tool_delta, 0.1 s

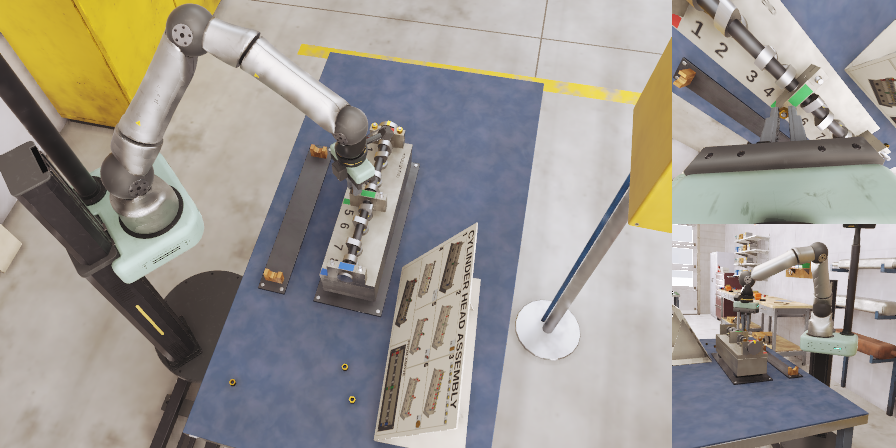R -42 1166 784, 0 100 0, 55 0 -84, 12. Base. Camera 1347, -6 86 51, 100 7 0

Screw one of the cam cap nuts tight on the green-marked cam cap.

R499500500500500501488 B500500500
